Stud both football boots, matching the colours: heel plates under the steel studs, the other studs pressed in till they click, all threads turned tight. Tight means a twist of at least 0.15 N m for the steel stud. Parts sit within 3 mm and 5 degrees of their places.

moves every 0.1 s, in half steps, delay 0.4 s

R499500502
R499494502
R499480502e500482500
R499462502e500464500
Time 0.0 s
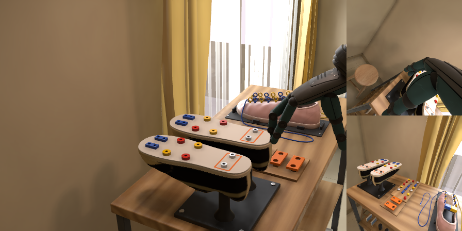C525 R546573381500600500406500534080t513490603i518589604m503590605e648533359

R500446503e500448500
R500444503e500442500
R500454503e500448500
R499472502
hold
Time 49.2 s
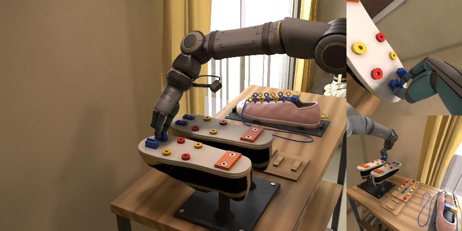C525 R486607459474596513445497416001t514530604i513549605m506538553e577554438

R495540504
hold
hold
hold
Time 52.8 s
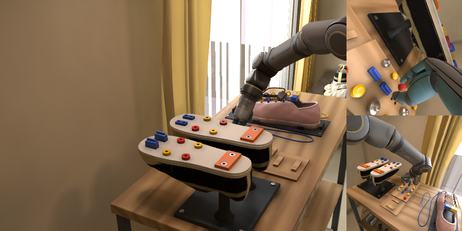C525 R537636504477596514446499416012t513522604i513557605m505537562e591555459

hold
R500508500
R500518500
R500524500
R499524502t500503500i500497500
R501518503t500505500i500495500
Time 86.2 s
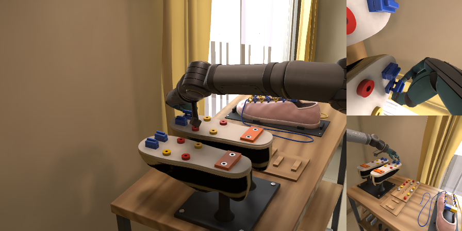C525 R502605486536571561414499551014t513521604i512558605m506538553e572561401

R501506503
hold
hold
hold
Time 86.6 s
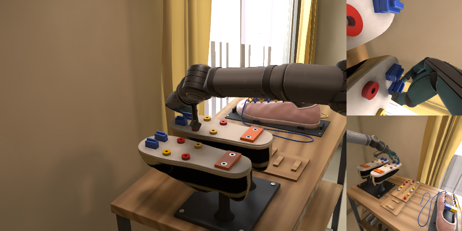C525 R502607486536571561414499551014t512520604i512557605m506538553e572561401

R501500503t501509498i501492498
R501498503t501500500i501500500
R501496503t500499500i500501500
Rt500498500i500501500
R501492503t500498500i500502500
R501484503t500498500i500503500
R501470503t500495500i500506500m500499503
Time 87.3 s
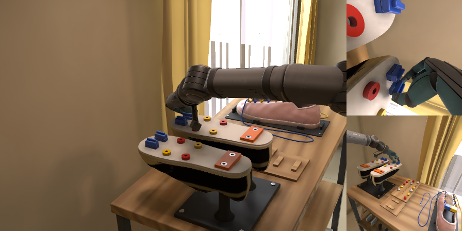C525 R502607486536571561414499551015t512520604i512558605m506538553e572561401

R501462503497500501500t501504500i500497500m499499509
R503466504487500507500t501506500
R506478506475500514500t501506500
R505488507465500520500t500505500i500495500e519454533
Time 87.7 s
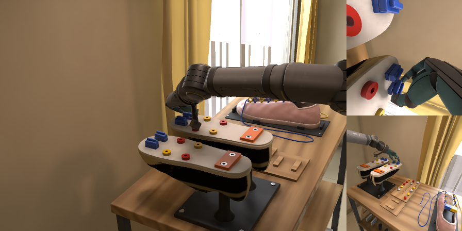C525 R502606486536571561414500551019t512517604i512560605m506538553e572561401

R505492507460500524500t500504500i500495500m500500501
R504494509459500526500t500504500i500495500
R505494507459500526500t500504500i500494500
R506494510457500525500t500504500i501495500
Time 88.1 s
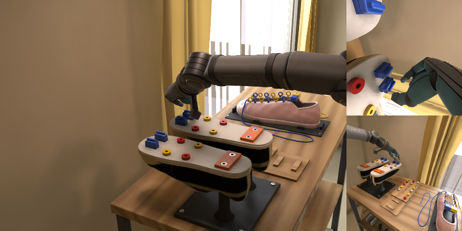C525 R502602486534574558414500551014t513521605i512559605m505536561e574557403

R507496508457500525500t500504500i501494500
R505496507457500525500t500505500i501495500
R505496507457500525500t500505500
R505496507459500526500t500504499i500495499
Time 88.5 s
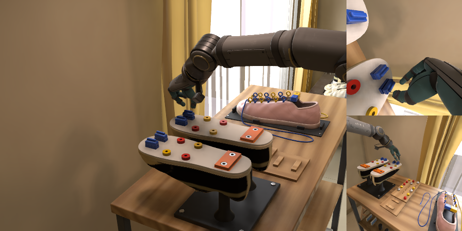C525 R502601487523589540414500551007t513525605i513553606m505536562e577549410

R504496509460500524500t500502500i500499500
R503496506472500519500
hold
hold
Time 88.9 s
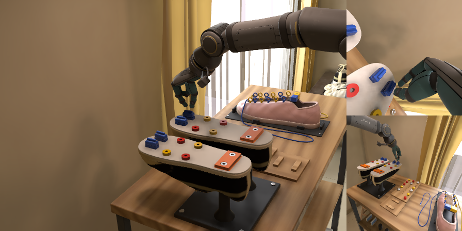C525 R503601487511598518414500551000t513530605i514547606m505536562e581543418

R502500501497500501500
hold
hold
hold
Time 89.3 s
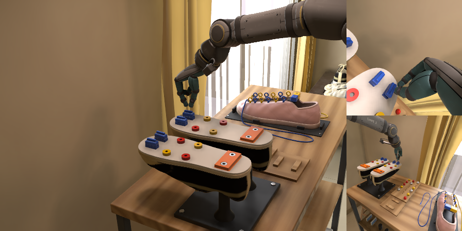C525 R503601487500600501414500551000t513532605i514546606m505536562e585540425

R499506502
R499512502
R500518500
R500522500
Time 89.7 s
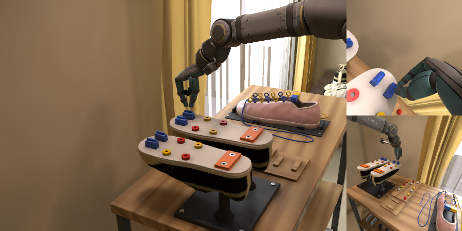C525 R503601487500600500414500551000t513532605i514546606m505536562e585540425

R500522500
R502522501
R502526501
R501532503
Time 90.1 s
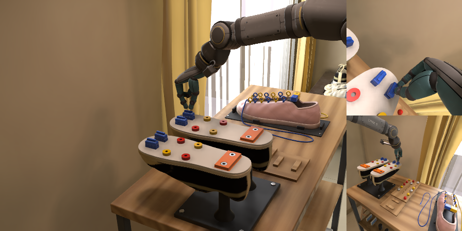C525 R503603487500600500414500551000t513532605i514546606m505536562e585541426

R499536502i500501500
R499540502
R499542502i499501500
hold
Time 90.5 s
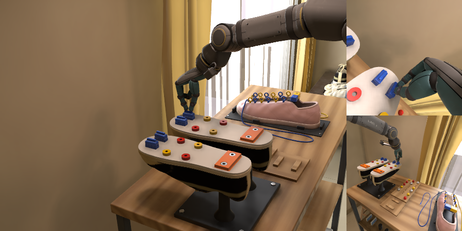C525 R503603487499600500414499551000t513532605i514546606m505536562e584541426

hold
hold
R499520502t500495500i499506500
R499500502
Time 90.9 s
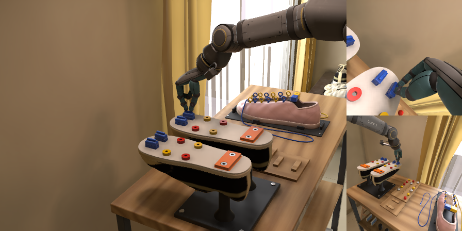C525 R503603487498600501414498551000t513532604i514546605m505536562e584541426

R499488502t500488500i499512499
R502478505t499491501i498510500
R507470529500492500500t500486501i499514500
R511470560500486500500t500494500i500505501
R516484597500476500500t500497500i500502501
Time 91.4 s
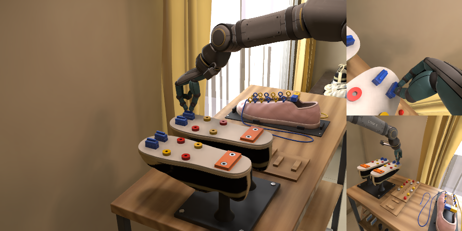C525 R503603487500600500414500551000t513531603i514548604m505536562e584541426

R518504619500468500500t500501500i500498501e490550599
R518544611499462502500e490562604
R513584591499458502500
R507618560499458502500
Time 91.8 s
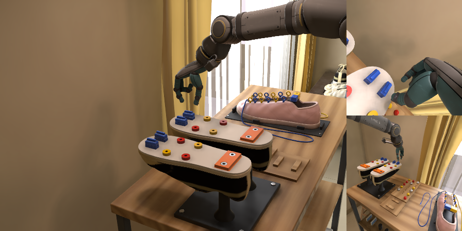C525 R503599492500600500412500547017t512519604i513561605m505536562e585541428

R503636538501460503500
R498642524502462501500
R498640517500466500500
R498622512500476500500
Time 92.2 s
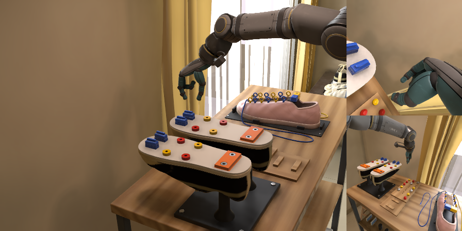C525 R506606508501600500404501529015t512520605i513559606m505536562e583550444

R501602507
R501564503
R502534501
hold
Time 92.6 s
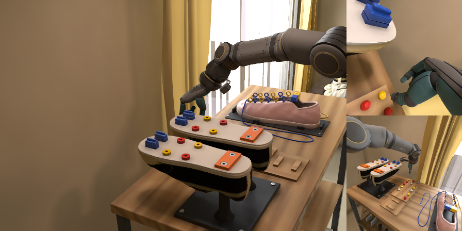C525 R505628512501600500400501509015t512520605i513559606m505536562e582562454

hold
R500500500
hold
R500504500500496500500
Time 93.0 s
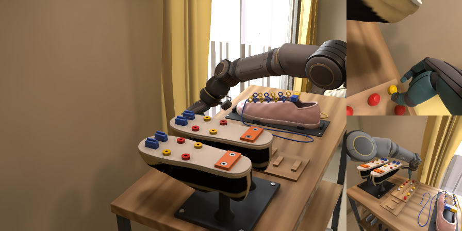C525 R505639513500600500400500505015t512520605i513559606m505536562e581570458

R501514498500490500500
R501522498500488500500
R501524498500490500500
R502522501t500505500i500494500
R502514501
R502508501t500505500i500493500
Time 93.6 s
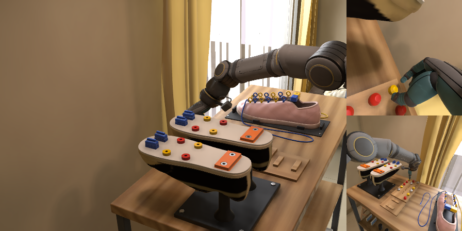C525 R505640513500600500400500503015t512520605i513559606m505536562e581571459

R500504500t500504500i501493500
Rt500505500
Rt500507498i501492497
Rt501514495i502485494m500500498
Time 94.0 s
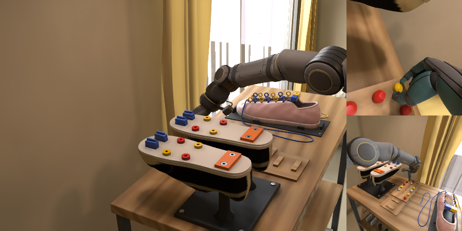C525 R506643513500600500400500499010t513523605i513555606m505536562e581574460

Rt502521492i503480491m500500497
R500498500
R500496500i504480492m500500497
R500490500m500500497
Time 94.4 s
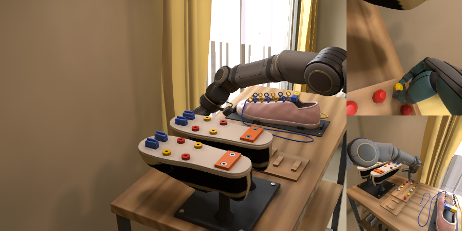C525 R505643513500600500400500499007t512525605i513552606m505536562e581574460

R502482501
R503462499
R506436494m500500497
R508406489
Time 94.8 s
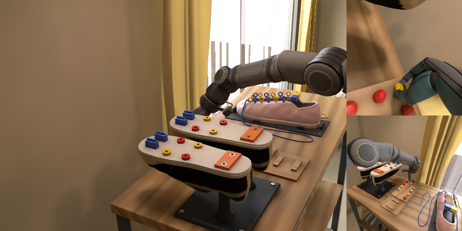C525 R505644513500600500400500499005t512526604i513551605m505536559e581575460

R511380483e509424471
R512360482t503521493m500500498e513422466
R513350480e516426466
R511352472e517428464
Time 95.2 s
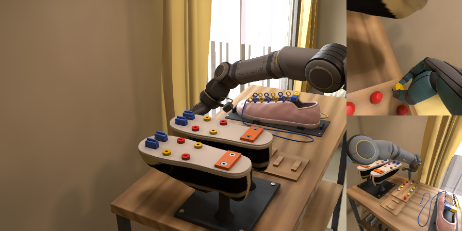C525 R506639513500600500400500499005t512526604i513551605m505537557e582571459

R507360456m500501499e518430458
R495386429e514430444
R479422398
R467458374
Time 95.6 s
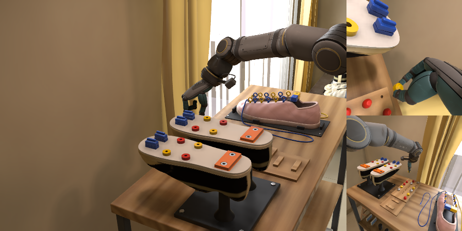C525 R507619510500600500400500499005t512526604i513551606m505537554e584559455

R459484360
R457496355
R455500354
R455502354
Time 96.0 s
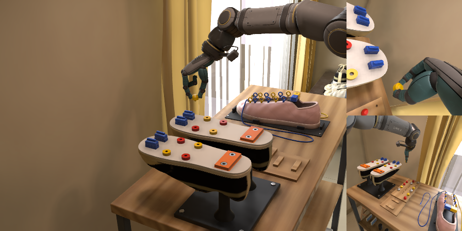C525 R507600501500600500400500499006t513526605i513551606m505538553e586548446

R455502354
R457502355
R457502355
R464510372e494498443
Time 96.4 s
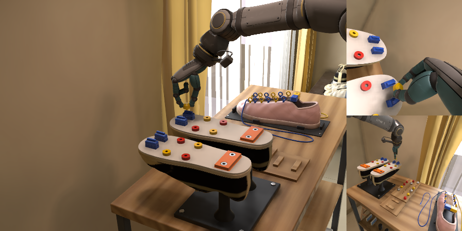C525 R500598478500600500400500499006t513526605i513551606m505538553e588540434

R471528401
R483534439
R491528470
hold
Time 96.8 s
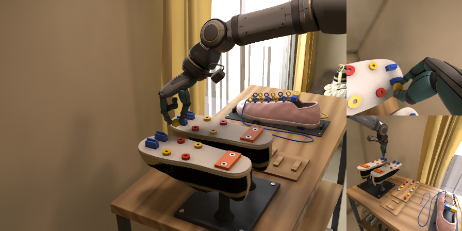C525 R494599455500600500400500499006t513526605i513551606m505538553e588537424

hold
hold
hold
R499502502
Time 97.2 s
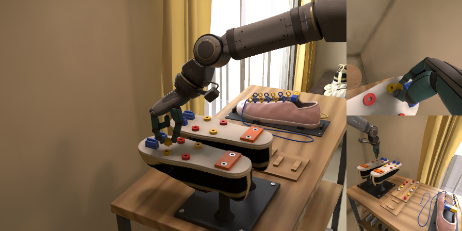C525 R490603442501600500400501499006t513526605i513551606m505538553e587538418

R495506502
R495510502
R497512501
R499512502
R502510501
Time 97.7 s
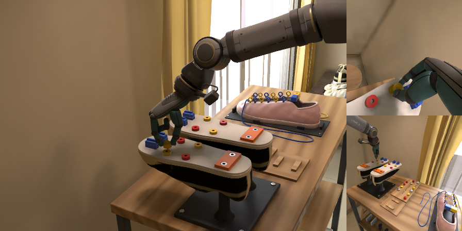C525 R490604442500600500400500499006t513526605i513551606m505538553e587538418

hold
hold
R501500503
Rt504520492
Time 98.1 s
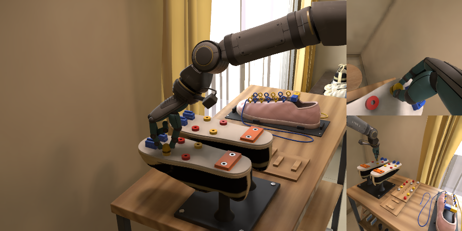C525 R489606442500600500400500499006t513526605i513551606m505538553e586539418

hold
hold
R502504501t504531485i506470484
R502506501t506541474i509461472
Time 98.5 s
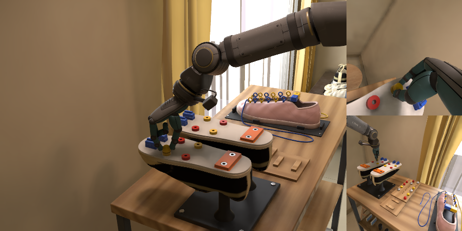C525 R489606442500600500400500499006t513526605i513551606m505538553e586539418

R502512501i510460471
R504516502t506542473i510459470
R504522502
R504528502
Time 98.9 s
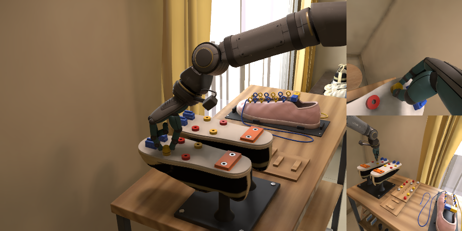C525 R489606442500600500400500499005t514527604i513551606m505538553e586539418

R504532502
R504536502t506539475i511457469
hold
R502534501
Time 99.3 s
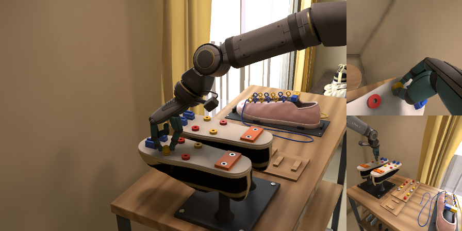C525 R489607442499600500400499499004t514528604i513552606m505538553e586539419

hold
hold
R497516501t502522490i505474489
R496502500t500501500i500499500
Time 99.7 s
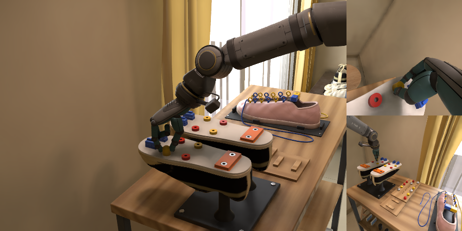C525 R490607442498600500400498499003t514529603i513553605m505538553e586539419

R496498500t500499500i500501500
R497496501t500499500i500502500
R499492502t501500499i500503500
R500484504t501500499i500503500
R504462514t500495500i500505500m500499504
R511444531t499494501i500503500m500500505
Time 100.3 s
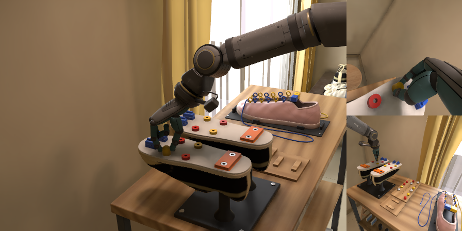C525 R489607442500600500400500499007t514526604i513554606m505538553e586539419

R524448565499504502500t499495501m500500505
R538466599499506502500t499498501m500500505
R546484622500508500500m500499504
R552494632500508500500e507500542
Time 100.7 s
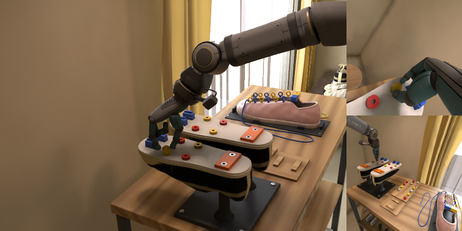C525 R489605442500600500400500499010t514525603i513557606m505537553e586539419

R551498634500508500500m500500502e503504545
R552498636500508500500m500500502
R552498636500508500500
R552498636500508500500
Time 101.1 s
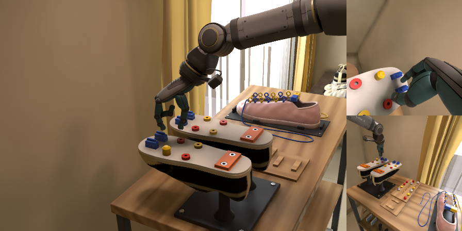C525 R493599454500600500400500502015t513520604i513559606m505537560e589537423

R553500635500508500500
R550502635500508500500
R546520631500508500500
R538542624500510500500
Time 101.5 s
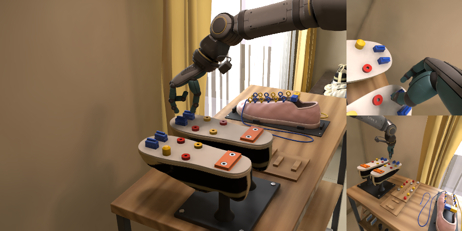C525 R501598475500600500400500506015t513520605i513559606m505536562e589538431

R523574605500510500500
R510600587500510500500
R502618573500508500500
R497626564502508501500
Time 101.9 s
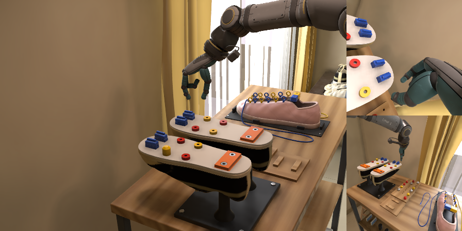C525 R509599496500600500400500510015t513520605i513559606m505536562e589542441

R496628559502508501500e477588547
R496626554502508501500
R496612541
R499592527
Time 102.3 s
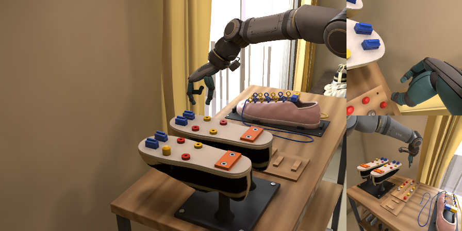C525 R512612511500600499401500515015t513520605i513559606m505536562e586552451

R501558512
R500530504
hold
hold
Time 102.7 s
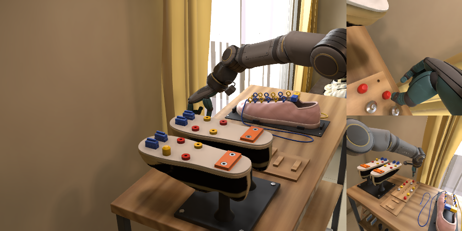C525 R511632520500600500402500519015t513520605i513559606m505536562e583566458

hold
hold
hold
hold
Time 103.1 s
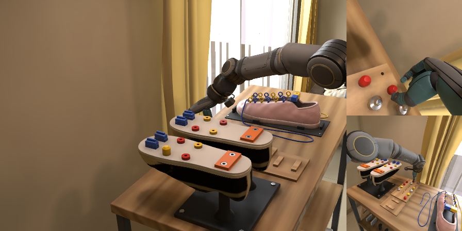C525 R511639522500600500402500519015t513520605i513559606m505536562e583571460

R501498498
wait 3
R501510498500494500500
R500518496500488500500
R502526496500488500500
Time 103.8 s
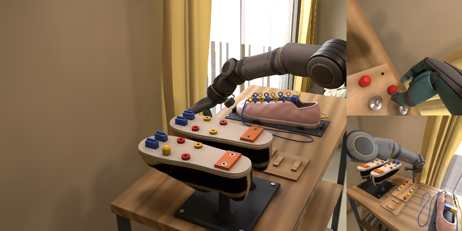C525 R511639522500600500402500519015t513520605i513559606m505536562e583570460

R501524498t500503500i500496500
R500518500t500506500i500494500
R500512500i500494500
Rt499505500i500493500
Rt500505500i501493500
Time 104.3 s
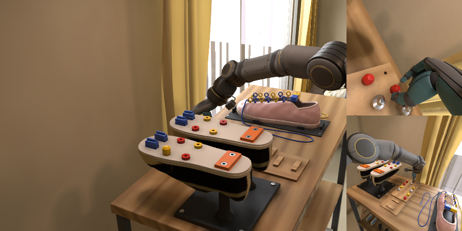C525 R511641521500600500401500515015t513520605i513559606m505536562e583572461

Rt500504499i501494499
Rt501512496i502488495m500500498
Rt502519492i503481491m500500497
Rt502521492i503481491
